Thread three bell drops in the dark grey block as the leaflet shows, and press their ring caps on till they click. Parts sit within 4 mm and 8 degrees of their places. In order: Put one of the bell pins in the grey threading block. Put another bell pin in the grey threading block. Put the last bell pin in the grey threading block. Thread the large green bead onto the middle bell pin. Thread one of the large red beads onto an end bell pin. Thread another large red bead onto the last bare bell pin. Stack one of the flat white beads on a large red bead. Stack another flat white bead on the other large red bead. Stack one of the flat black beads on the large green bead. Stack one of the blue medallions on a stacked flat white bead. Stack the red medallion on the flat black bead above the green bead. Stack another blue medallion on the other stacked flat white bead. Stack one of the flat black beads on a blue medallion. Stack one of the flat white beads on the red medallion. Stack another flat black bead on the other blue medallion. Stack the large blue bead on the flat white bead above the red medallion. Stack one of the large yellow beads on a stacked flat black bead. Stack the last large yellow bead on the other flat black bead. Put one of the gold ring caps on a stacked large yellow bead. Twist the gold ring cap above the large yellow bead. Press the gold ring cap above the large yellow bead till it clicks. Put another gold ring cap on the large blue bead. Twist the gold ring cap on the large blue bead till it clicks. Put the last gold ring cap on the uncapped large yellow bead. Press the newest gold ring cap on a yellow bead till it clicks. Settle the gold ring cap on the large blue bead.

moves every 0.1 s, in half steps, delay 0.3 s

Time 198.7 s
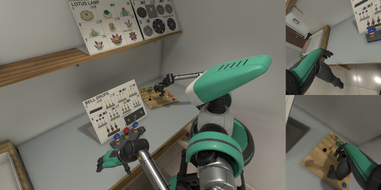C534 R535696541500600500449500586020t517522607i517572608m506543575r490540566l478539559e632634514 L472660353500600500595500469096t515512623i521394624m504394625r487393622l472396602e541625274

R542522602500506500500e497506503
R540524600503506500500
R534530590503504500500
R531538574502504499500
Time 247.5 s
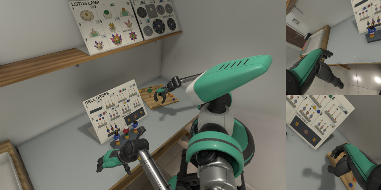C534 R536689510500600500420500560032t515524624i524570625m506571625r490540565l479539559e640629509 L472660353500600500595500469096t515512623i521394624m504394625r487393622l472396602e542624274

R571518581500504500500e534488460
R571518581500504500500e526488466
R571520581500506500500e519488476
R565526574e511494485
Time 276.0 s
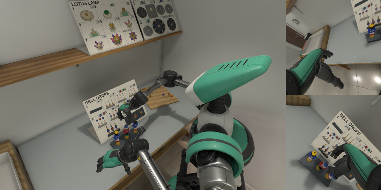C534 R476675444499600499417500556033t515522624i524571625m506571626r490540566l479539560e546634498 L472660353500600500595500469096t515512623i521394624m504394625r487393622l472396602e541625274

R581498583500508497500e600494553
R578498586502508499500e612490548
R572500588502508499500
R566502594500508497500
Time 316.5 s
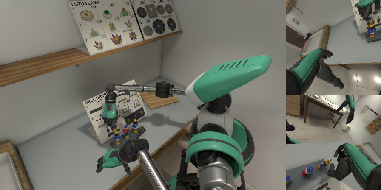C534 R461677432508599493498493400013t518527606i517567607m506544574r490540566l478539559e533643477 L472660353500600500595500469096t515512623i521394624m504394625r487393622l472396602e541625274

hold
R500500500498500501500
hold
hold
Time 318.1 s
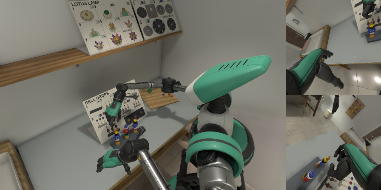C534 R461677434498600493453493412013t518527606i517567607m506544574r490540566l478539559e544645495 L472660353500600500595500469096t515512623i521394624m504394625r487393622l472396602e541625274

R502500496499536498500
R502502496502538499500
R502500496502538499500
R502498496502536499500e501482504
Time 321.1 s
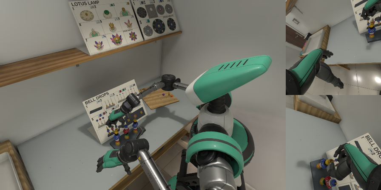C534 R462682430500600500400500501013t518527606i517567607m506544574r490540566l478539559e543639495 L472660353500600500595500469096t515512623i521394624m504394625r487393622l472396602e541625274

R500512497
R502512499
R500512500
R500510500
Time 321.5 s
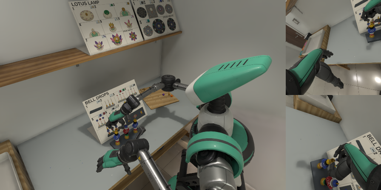C534 R462684430500600500400500501013t518527606i517567607m506544574r490540566l478539559e543641495 L472660353500600500595500469096t515512623i521394624m504394625r487393622l472396602e541625274

hold
hold
hold
hold
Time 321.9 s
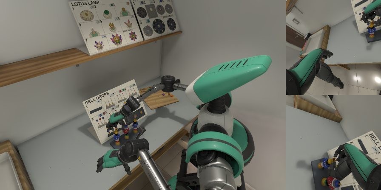C534 R462686430500600500400500501013t518527606i517567607m506544574r490540566l478539559e543642494 L472660353500600500595500469096t515512623i521394624m504394625r487393622l472396602e541625274

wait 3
Rt500503500i500497500
Rt500505500i501496500
Ri501496500
Rt500503500i501496500
Ri500496501
Rt500502500i500496501
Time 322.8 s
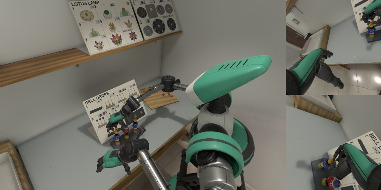C534 R462686430500600500400500501009t518530606i518564607m506544574r490540566l478539559e543642494 L472660353500600500595500469096t515512623i521394624m504394625r487393622l472396602e541625274

Rt500502500i500495500
Rt500503500i501494500
Rt500500499i500498499
Rt500503498i500497498m500500498r500500498l501500499
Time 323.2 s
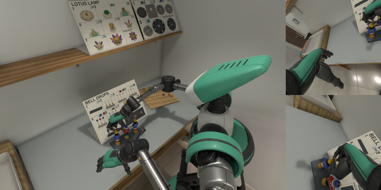C534 R462686430500600500400500501004t518533607i518560608m506544574r490540566l478539559e543642494 L472660353500600500595500469096t515512623i521394624m504394625r487393622l472396602e541625274

Rt501505497i501496496m500500497r500500497l501500497
Rm500500497
Rt501506498i501494498m500500497r500500497
Rt500505498i501494498m500500497r500500497l500500498
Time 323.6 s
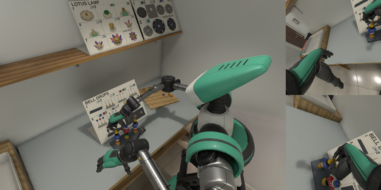C534 R462686430500600500400500501003t517533606i518558608m507544573r490540565l479539559e543642494 L472660353500600500595500469096t515512623i521394624m504394625r487393622l472396602e541625274

Rm500500497l500500498
R501498502500502500500m500500497r500500497l500501498
R501498502500508500500
R500500500500516500500m500500497r500501497l500501498
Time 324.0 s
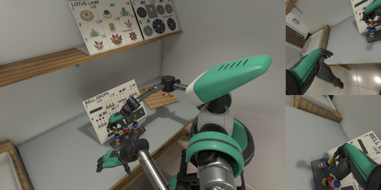C534 R462686430500600500400500501002t518534606i519558608m507544569r490540561l479539555e543642494 L472660353500600500595500469096t515512623i521394624m504394625r487393622l472396602e541625274

R502500499500526500500
R502500499500534500500m500500497l500501498
R502500499500538500500i501494497m500501498r500501499e482494476
R500500500500540500500
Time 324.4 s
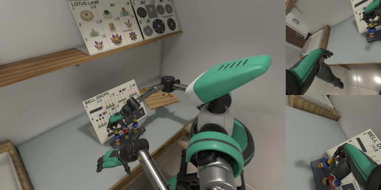C534 R462686430500600500400500509002t518534606i519558608m507544566r490540558l479541553e543642494 L472660353500600500595500469096t515512623i521394624m504394625r487393622l472396602e541625274

R503500500500536500500
R503500500500532500500t501505498m500500499r499501499
R501500502502524499500
R500500500502514499500
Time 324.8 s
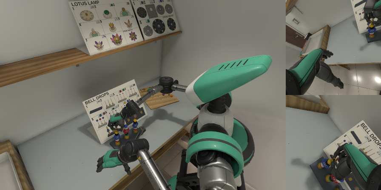C534 R462686430500600500407500536002t518534606i519558608m507545563r490541557l478541552e539641489 L472660353500600500595500469096t515512623i521394624m504394625r487393622l472396602e541625274

R500500500500506500500
hold
hold
hold
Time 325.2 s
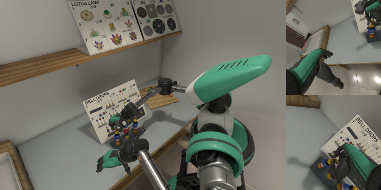C534 R462686430500600500413500550002t518534606i519558608m507545562r490542556l478541551e537642486 L472660353500600500595500469096t515512623i521394624m504394625r487393622l472396602e541625274

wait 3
Rt500503499i500496498
Rt500501500i500499500
Rt500499500i500501500
Rt500498500i500501500
Rt500497500i500502499
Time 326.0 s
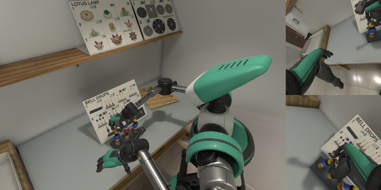C534 R462686430500600500413500550002t518534606i519558608m507545562r490542556l478541551e537642485 L472660353500600500595500469096t515512623i521394624m504394625r487393622l472396602e541625274

Rt500497501i500502500
R502500499t500494501i500508499m500499502r500499502l500499501
Rt500496500i499507500m500499506r500500504
Rm500500507r500499503l501498505
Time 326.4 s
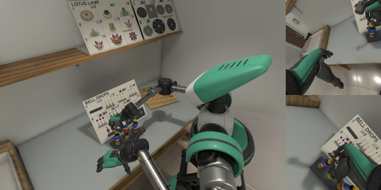C534 R462686430500600500413500550005t518532606i518559608m507545562r490542556l478541551e537642485 L472660353500600500595500469096t515512623i521394624m504394625r487393622l472396602e541625274

R500500500m500500506r500499506l500500504
R500496500m500500506l500499503
R500482500r500499504l500500502
R500466500r500500502e497480500
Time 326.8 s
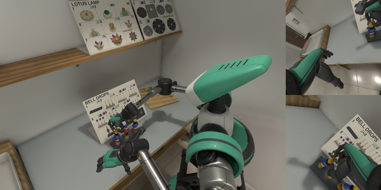C534 R462686430500600500413500550013t518527607i518567608m507544568r490541559l478540553e537642485 L472660353500600500595500469096t515512623i521394624m504394625r487393622l472396602e541625274

R503458497m500500501r500500502l501500502e497476500
R509458495503500503500e498478501
R518470490505500509500
R525484486508500512500l500500501
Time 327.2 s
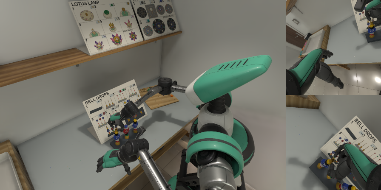C534 R462683430500600500413500550014t518527607i518567608m507544573r490540564l478540557e537640485 L472660353500600500595500469096t515512623i521394624m504394625r487393622l472396602e541625274

R524494487506500510500
R518496490504500507500
R509498495
hold
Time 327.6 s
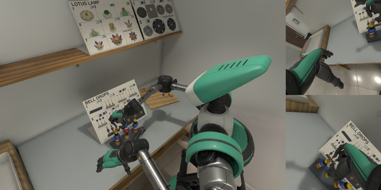C534 R465677428494600503414494550014t518526607i518567608m507544574r490540566l479539559e537637486 L472660353500600500595500469096t515512623i521394624m504394625r487393622l472396602e541625274

hold
hold
hold
R500512500
R500522500
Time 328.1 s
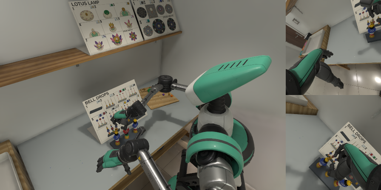C534 R467677427491599505414490550014t518526607i518567608m507544574r490540566l478539559e537637486 L472660353500600500595500469096t515512623i521394624m504394625r487393622l472396602e541625274

R500524500
R500516500
R500512500
R500510500
hold
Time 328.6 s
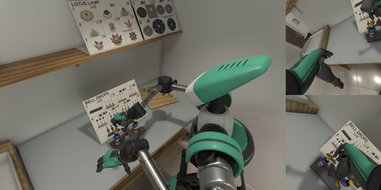C534 R467680427491600505414490550014t518526607i518567608m507544574r490540566l478539559e537639486 L472660353500600500595500469096t515512623i521394624m504394625r487393622l472396602e541625274

Rt499500500
hold
hold
R498508501
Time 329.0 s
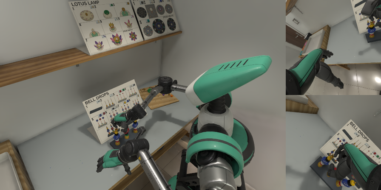C534 R467682427491599505414489550013t517526607i518567607m507544574r490540566l478539559e537640486 L472660353500600500595500469096t515512623i521394624m504394625r487393622l472396602e541625274

R498512501
R500516503i499501501
R500520503i499501501
R498524501i499501502
R498526501
hold
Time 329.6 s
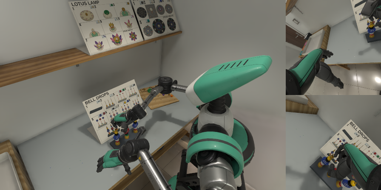C534 R467682427490599505414489550013t517526607i518566606m507544574r490540566l478539559e537640486 L472660353500600500595500469096t515512623i521394624m504394625r487393622l472396602e541625274

Ri499502504
R500524503500500494500
R500520503i498503505
R501510502i498503506
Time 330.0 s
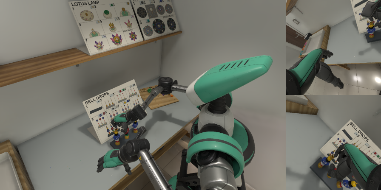C534 R467682427489599505414488550013t517527607i518566605m507544574r490540566l478539559e537640486 L473660353500600500595500469096t515512623i521394624m504394625r487393622l472396602e541625274

R504498499e499490498
R503486500
R503478500i499502502
R500480500i500500499
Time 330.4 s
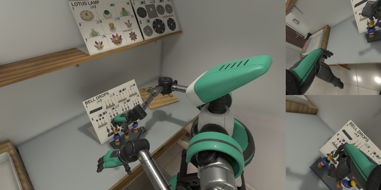C534 R467682427489599506414488550014t517527607i517567608m507544574r490540566l478539559e537640486 L473660353500600500595500469096t515512623i521394624m504394625r487393622l472396602e541625274

R502490499i500498497
hold
Ri500499498
R501498502
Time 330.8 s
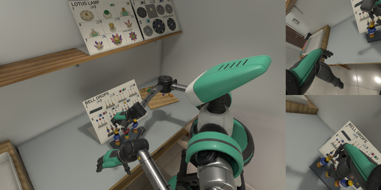C534 R467679427491599505414490550015t517526607i517569610m507544574r490540566l478539559e537638486 L472660353500600500595500469096t515512623i521394624m504394625r487393622l472396602e541625274

R506488510
R514478522
R531484547500498500500
R548498570499496498500e554498570
R558510587e573502583
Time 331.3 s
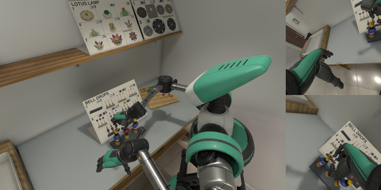C534 R468678428491599505414490550014t517526607i517567608m507544574r490540566l478539559e537637487 L472660353500600500595500469096t515512623i521394624m504394625r487393622l472396602e541625274

R561516593500498497500e583506579
R559518592500496497500e593508573
R561518590500496497500e601506566
R561518590500496497500e609502561
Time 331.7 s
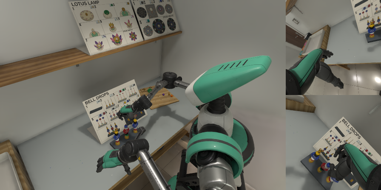C534 R476677441491600505413490548014t517526607i517567608m507544574r490540566l478539559e547637500 L472660353500600500595500469096t515512623i521394624m504394625r487393622l472396602e541625274

R561520590499496496500
R559518592
R561518593500496497500
R562518592500496497500
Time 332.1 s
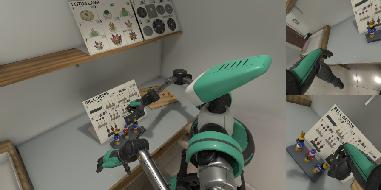C534 R489681460492600504411491546014t517526607i517567608m507544574r490540566l478539559e568638514 L472660353500600500595500469096t515512623i521394624m504394625r487393622l472396602e542624274

R561518590
R561518590499496498500
R561520590500496497500
R559518592500496497500
